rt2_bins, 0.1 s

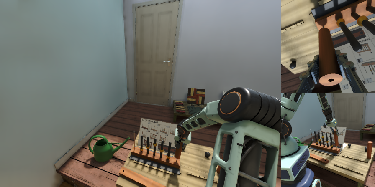R 522 -242 442, 34 -21 -92, 51 86 0, 38. Base. Camera 13 124 1066, 93 -11 -34, -12 -99 0

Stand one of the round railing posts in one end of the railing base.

0 128 128 118 128 128 128 202 128 128 128
